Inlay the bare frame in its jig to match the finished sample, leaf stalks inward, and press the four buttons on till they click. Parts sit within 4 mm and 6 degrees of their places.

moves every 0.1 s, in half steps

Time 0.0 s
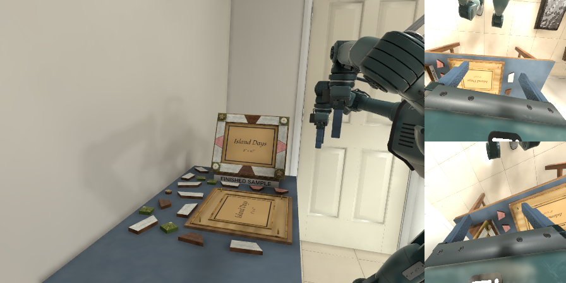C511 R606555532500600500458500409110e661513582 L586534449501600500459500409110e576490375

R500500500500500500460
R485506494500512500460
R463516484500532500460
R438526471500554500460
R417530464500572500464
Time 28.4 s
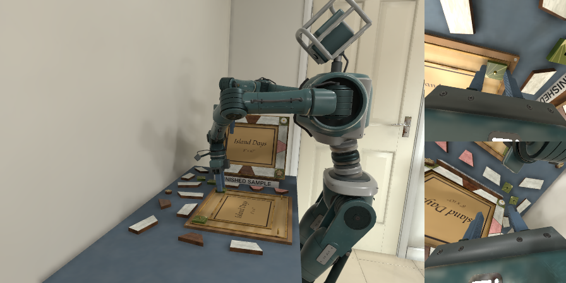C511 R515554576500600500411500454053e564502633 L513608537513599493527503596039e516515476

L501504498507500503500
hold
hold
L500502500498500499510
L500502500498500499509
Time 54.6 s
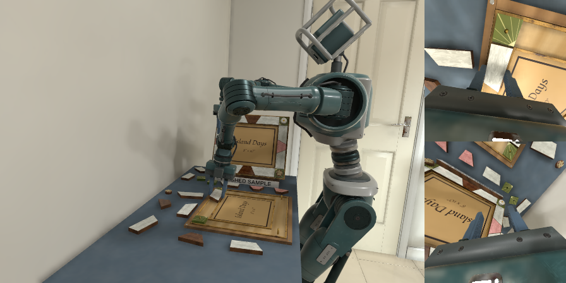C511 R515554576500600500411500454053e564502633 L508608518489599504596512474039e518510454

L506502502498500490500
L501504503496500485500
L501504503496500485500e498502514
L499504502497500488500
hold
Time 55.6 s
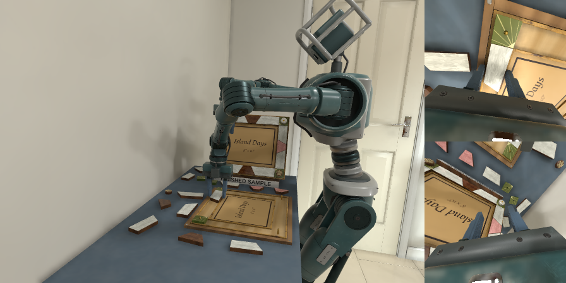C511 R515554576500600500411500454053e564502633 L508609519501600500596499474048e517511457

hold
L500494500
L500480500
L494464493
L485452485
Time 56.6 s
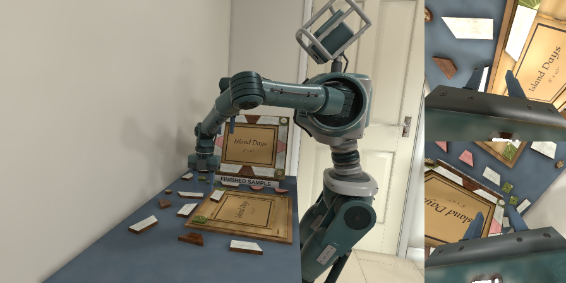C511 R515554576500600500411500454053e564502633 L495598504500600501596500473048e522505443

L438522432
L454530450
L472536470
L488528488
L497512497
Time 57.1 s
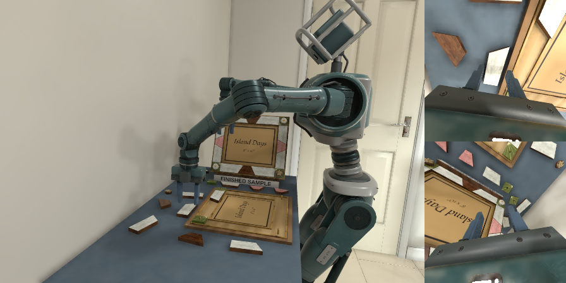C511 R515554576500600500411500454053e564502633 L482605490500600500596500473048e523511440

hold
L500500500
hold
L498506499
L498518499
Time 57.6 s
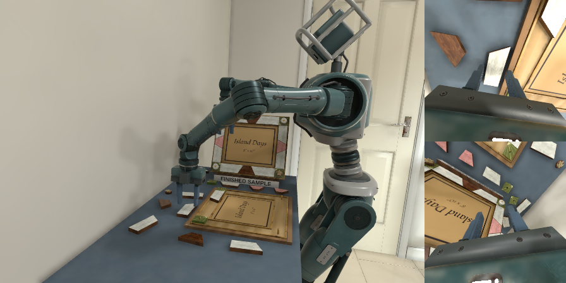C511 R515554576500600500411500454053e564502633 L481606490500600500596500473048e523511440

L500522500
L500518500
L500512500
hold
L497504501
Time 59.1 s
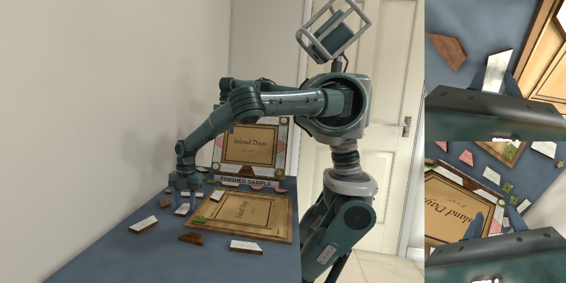C511 R515554576500600500411500454053e564502633 L479611490500600500596500473039e522515443

L500480500
L503464499499500502500
Re500500500 L510452498500500504500e509464480
L527450492501500507500e519462462
L556458481502500510500e536482433
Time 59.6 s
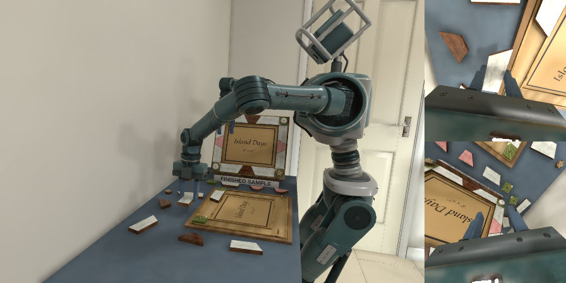C511 R515554576500600500411500454053e564502633 L484600489496600501596504473039e524508438

L574478475504500511500
L571502476504498511500
L553522484501498507500e529520458
L528532490500500504500e514530478
L511528496
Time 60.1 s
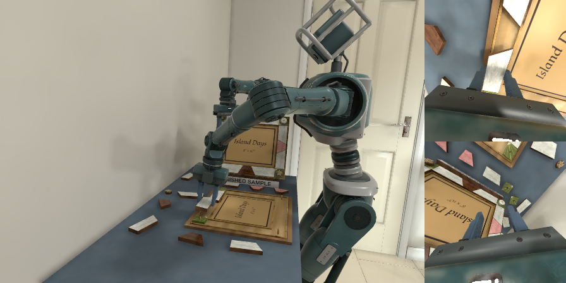C511 R515554576500600500411500454053e564502633 L498603484489599503596512473039e533511424

L503514499
hold
hold
L500510500
L502518501
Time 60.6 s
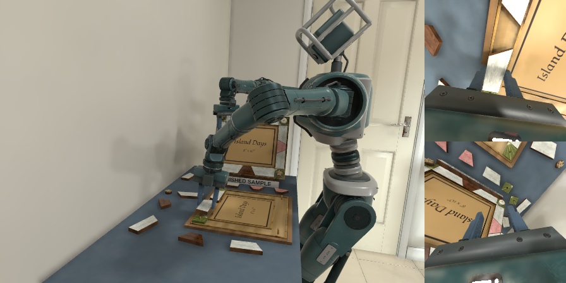C511 R515554576500600500411500454053e564502633 L498605485489599503596512473039e533512424

L502518501
L500514500
L502508496
L504504495501500498500
L503504497500500491500
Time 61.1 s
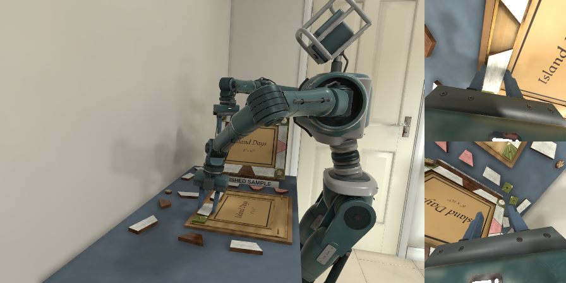C511 R515554576500600500411500454053e564502633 L499608484490599503596511473039e533513424

L501504498496500485500
L500504500496500485500
L500504500497500488500
L498502499
hold
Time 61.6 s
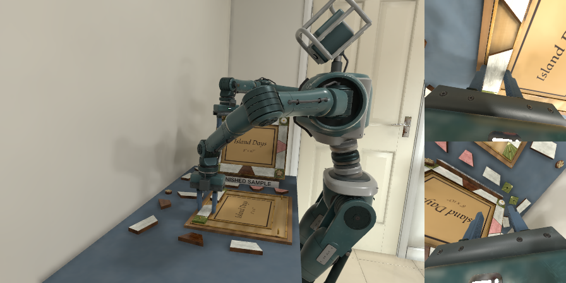C511 R515554576500600500411500454053e564502633 L498609484500600500596500473039e530514428

L500500500500500500500
hold
L500500500500500500510
L500500500500500500509
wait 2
R498496504 L500498500
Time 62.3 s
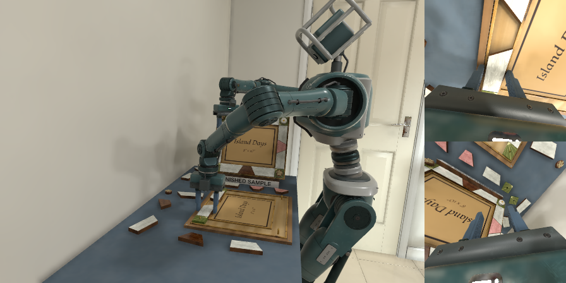C511 R515554576500600500411500454053e564502633 L499609484500600500596500473048e530514428

R493474517 L500488500
R484450532 L499474502
R474426550497500501500 L496460509
R467412562 L491454516500500500506
R459406569497502501500 L485454530
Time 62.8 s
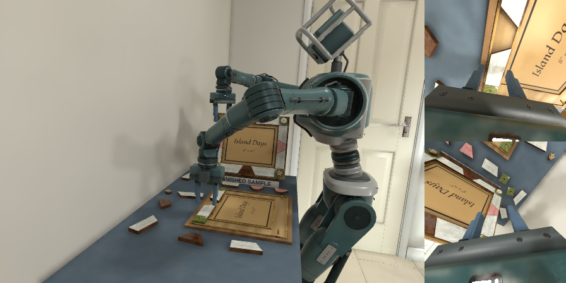C511 R511541585500600499411499454053e567496634 L498602485500600500596500473048e530511427

R455414570 L479460543
R444426574497500501500 L480470541
R437452571 L485482530
R438512547497500501500 L491492516e490490518
R444572519497500501500
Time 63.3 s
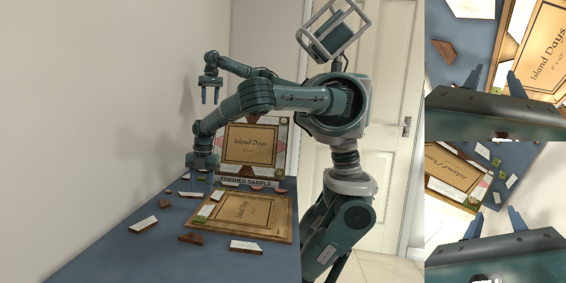C511 R497523604500600495411497454053e564491629 L493594494500600500596500473054e526508434

R455608498
R467616486497500501500
R475620487
R480620496497500501500
R484620511497500501500
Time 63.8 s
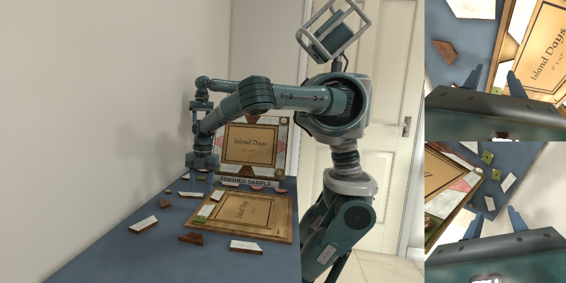C511 R487552603500600493411497454053e559506626 L493594494500600500596500473054e526508434

R489616526497500503500
R498604549497500503500
R507590570496500500500
R514582584
R515576581497500501500
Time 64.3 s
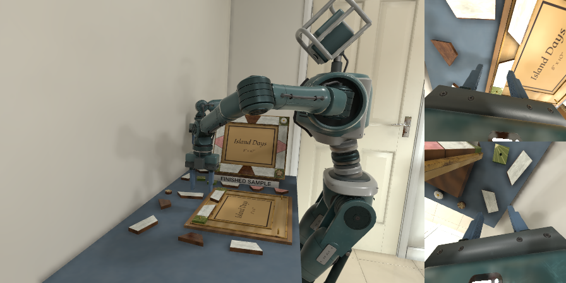C511 R487584618499599489411495454053e561520629 L493594494500600500596500473054e526508434

R507572540
R496568494497500501500
R492560477
R495546487 L500500500
R500526496
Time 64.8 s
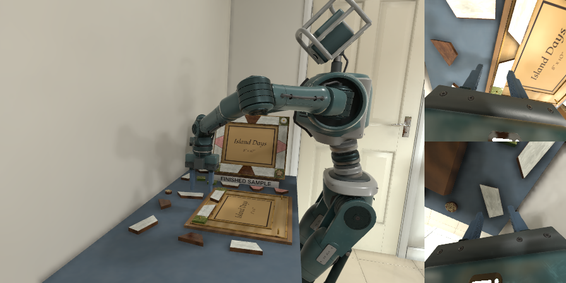C511 R487600621499599487411493454053e560529625 L493594494500600500596500473054e526508434

hold
hold
hold
R499518502
R499534502
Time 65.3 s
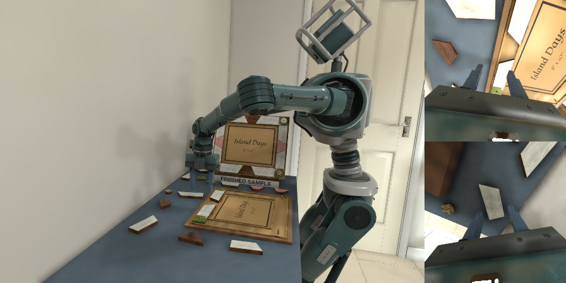C511 R487605621499599488411493454053e560530624 L493594494500600500596500473054e526508434

R500532500
R499520502
R500512500
R500508500500502500477
hold
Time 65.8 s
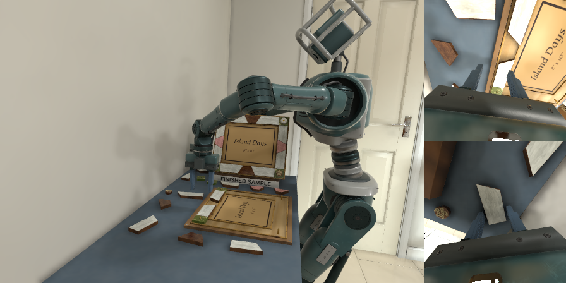C511 R487609621499599488411493455048e559533621 L493594494500600500596500473054e526508434

hold
hold
R500496500
R500486500
R500470500
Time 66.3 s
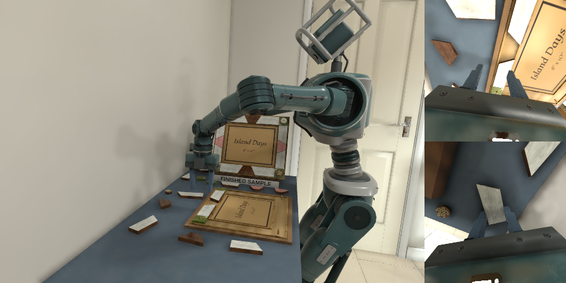C511 R487608621499599488411493455039e560532622 L493594494500600500596500473054e526508434

R502450501
R504430502
R507406505502500501500
R510386507503500499500
R511378509503500497500e516432529
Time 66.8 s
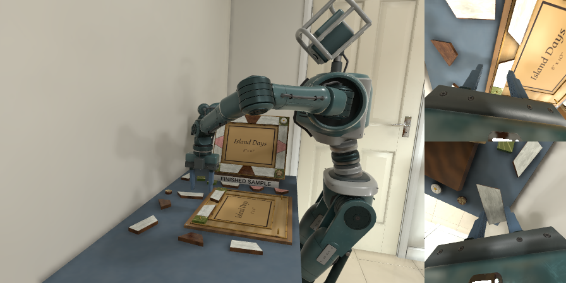C511 R489583622498599489411494455039e563521631 L493594494500600500596500473054e526508434

R512376507503500499500
R513376506503500499500
R511378500503500497500
R508380482504500500500
R505392459504500500500
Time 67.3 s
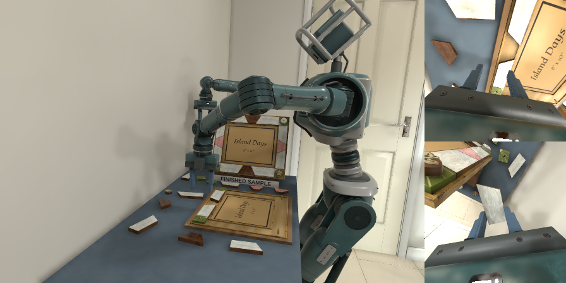C511 R491549620498600493411495455039e566504635 L493594494500600500596500473054e526508434

R498420429
R491450400503500499500
R493470386
R504472386503498499500
R533460414504500500500
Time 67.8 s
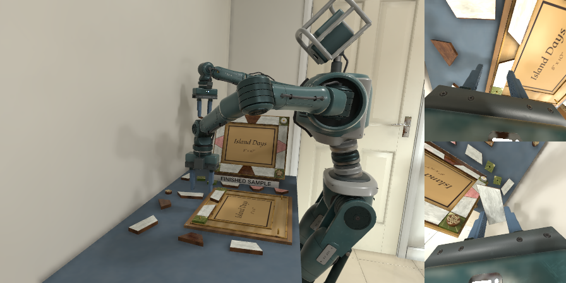C511 R492536593500600496411498454039e559497625 L493594494500600500596500473054e526508434

R560458441
R575502454503500499500
R579554454e523516536
R569578456
R557576464501500498500
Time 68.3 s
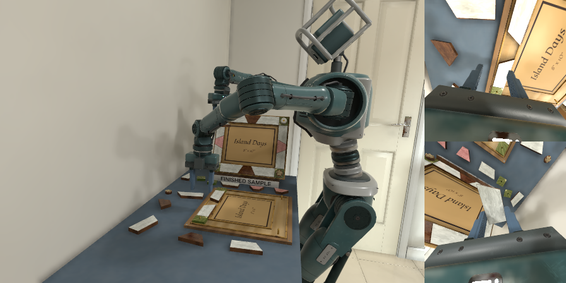C511 R509542581499600499411499454039e564497631 L493594494500600500596500473054e526508434

R542562474
R528544481
R515522491
R505506498
hold
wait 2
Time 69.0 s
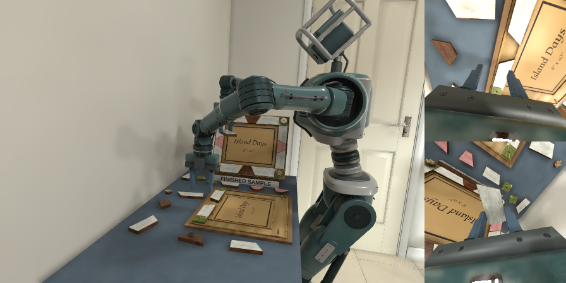C511 R515552576500600500411500454039e565501633 L493594494500600500596500473054e526508434

B500503500
B500507500
R499500497 B500510500
B501513500
B501516500
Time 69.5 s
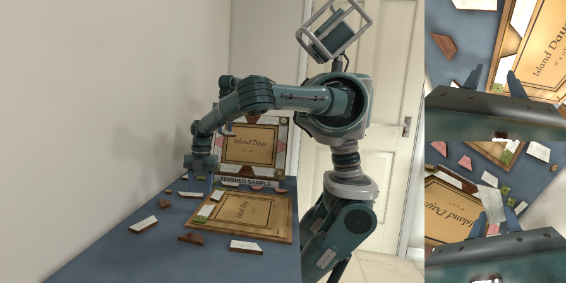C511 R514552572500600500411499454039e563501629 L492594490500600500596500473054e525508430

B500519500
B500522500
B501524500
B501527500
B501529500
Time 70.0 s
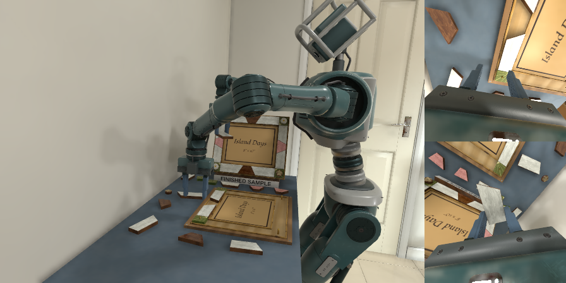C511 R510552561500600500411500454039e560501617 L488594479500600500596500473054e521508418

B501531500
B501533500
B501535500
B501536500
B501537501
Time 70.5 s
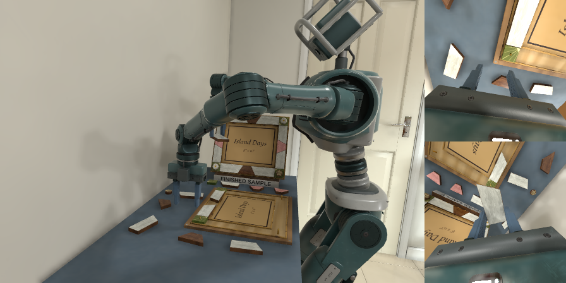C511 R505552543500600500411500454039e554501599 L483594461500600500596500473054e516508400

B501538501
B501539500
B501539500
B501539500
B501538500
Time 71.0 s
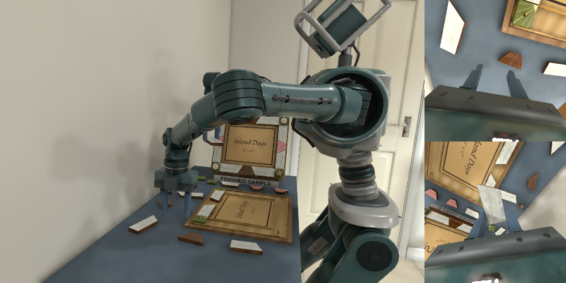C511 R498552520500600500411500454039e548501579 L476594438500600500596500474054e510508380

B501537500
B501537500
B501536500
B501534500
B501532500
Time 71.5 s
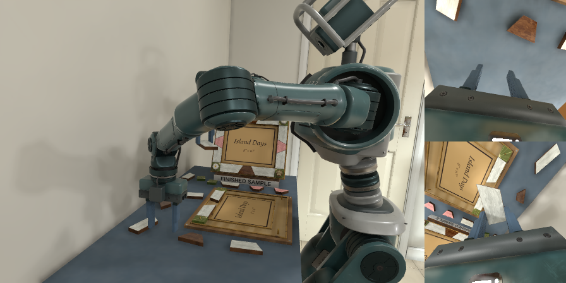C511 R493552501500600500411500454039e542501559 L471594419500600500596500474054e504508360

B501530500
B501528500
B500526500
B500523500
B501520500
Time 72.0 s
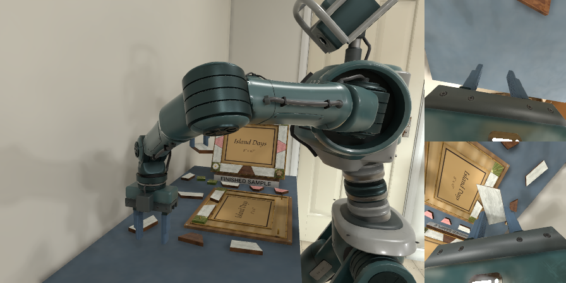C511 R489552488500600500411500454039e538501545 L467594406500600500596500474054e500508346

B501517500
B500515500
B500512500
B500508500
B500505500
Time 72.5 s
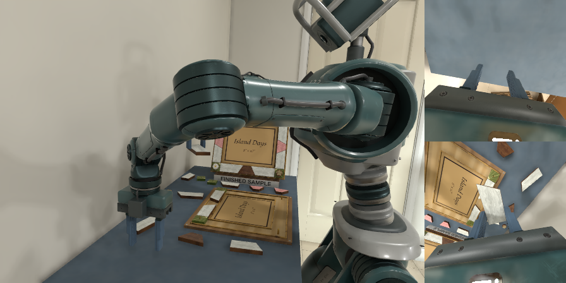C511 R487552481500600500411500454039e536501538 L465594399500600500596500474054e498508339

hold
hold
hold
R514516519498492499500
R528534541499484497500
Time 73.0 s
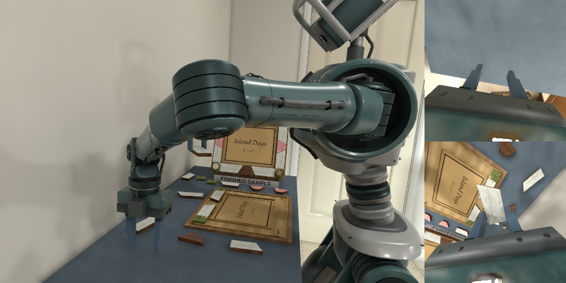C511 R488553482500600499412500452039e537502539 L465594399500600500596500474054e498508338

R542548560500476496500
R550556572498470495500
R554562576498468495500
R552562575498466495500
R552562575498466495500
